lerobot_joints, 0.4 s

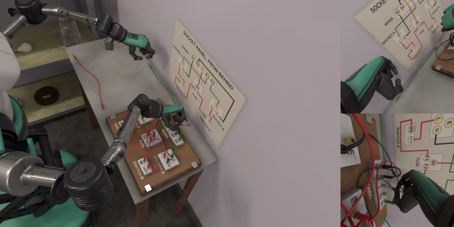R joints 130 46 -122 102 46 -62 33, 664 -261 87, 30 -62 -72, 91 42 1, 0, tips 17 37 106, 19 54 108, 7 45 63, -10 42 56, -22 41 51. L joints 116 43 -93 95 69 -47 38, 669 76 160, 27 -13 -95, -86 41 -30, 6, tips 18 -32 106, 18 -61 108, 6 -44 74, -10 -40 66, -21 -39 60. Torso joints 153. Base. Camera 312 -644 900, 35 46 -82, 87 -48 10
{"right_j1.pos": 130.1, "right_j2.pos": 46.1, "right_j3.pos": -122.4, "right_j4.pos": 102.3, "right_j5.pos": 46.4, "right_j6.pos": -61.7, "right_j7.pos": 33.1, "right_grip.pos": 0, "right_thumb_x.pos": 17.2, "right_thumb_y.pos": 37.1, "right_thumb_z.pos": 106.0, "right_index_x.pos": 19.1, "right_index_y.pos": 54.4, "right_index_z.pos": 107.8, "right_middle_x.pos": 6.8, "right_middle_y.pos": 45.1, "right_middle_z.pos": 62.7, "right_ring_x.pos": -9.7, "right_ring_y.pos": 42.2, "right_ring_z.pos": 56.1, "right_little_x.pos": -21.7, "right_little_y.pos": 41.3, "right_little_z.pos": 51.2, "left_j1.pos": 116.0, "left_j2.pos": 42.9, "left_j3.pos": -93.0, "left_j4.pos": 95.2, "left_j5.pos": 68.9, "left_j6.pos": -47.2, "left_j7.pos": 37.9, "left_grip.pos": 6, "left_thumb_x.pos": 17.6, "left_thumb_y.pos": -31.9, "left_thumb_z.pos": 106.4, "left_index_x.pos": 18.3, "left_index_y.pos": -61.3, "left_index_z.pos": 108.0, "left_middle_x.pos": 6.4, "left_middle_y.pos": -43.9, "left_middle_z.pos": 74.2, "left_ring_x.pos": -10.0, "left_ring_y.pos": -40.2, "left_ring_z.pos": 66.5, "left_little_x.pos": -21.5, "left_little_y.pos": -38.9, "left_little_z.pos": 59.9, "t1.pos": 152.8, "forward.pos": 0.0, "left.pos": 0.0, "turn_left.pos": 0.0}

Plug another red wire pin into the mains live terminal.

{"right_j1.pos": 129.7, "right_j2.pos": 45.9, "right_j3.pos": -122.5, "right_j4.pos": 102.3, "right_j5.pos": 46.0, "right_j6.pos": -61.6, "right_j7.pos": 33.6, "right_grip.pos": 0, "right_thumb_x.pos": 17.9, "right_thumb_y.pos": 42.8, "right_thumb_z.pos": 102.7, "right_index_x.pos": 19.5, "right_index_y.pos": 48.6, "right_index_z.pos": 104.6, "right_middle_x.pos": 6.8, "right_middle_y.pos": 45.2, "right_middle_z.pos": 62.7, "right_ring_x.pos": -9.8, "right_ring_y.pos": 42.4, "right_ring_z.pos": 55.8, "right_little_x.pos": -21.0, "right_little_y.pos": 40.5, "right_little_z.pos": 52.0, "left_j1.pos": 116.0, "left_j2.pos": 42.9, "left_j3.pos": -93.0, "left_j4.pos": 95.2, "left_j5.pos": 68.9, "left_j6.pos": -47.2, "left_j7.pos": 37.9, "left_grip.pos": 6, "left_thumb_x.pos": 17.6, "left_thumb_y.pos": -31.8, "left_thumb_z.pos": 106.4, "left_index_x.pos": 18.3, "left_index_y.pos": -61.2, "left_index_z.pos": 108.0, "left_middle_x.pos": 6.4, "left_middle_y.pos": -44.0, "left_middle_z.pos": 74.2, "left_ring_x.pos": -10.0, "left_ring_y.pos": -40.2, "left_ring_z.pos": 67.0, "left_little_x.pos": -21.4, "left_little_y.pos": -39.1, "left_little_z.pos": 60.3, "t1.pos": 152.9, "forward.pos": 0.0, "left.pos": 0.2, "turn_left.pos": 0.0}
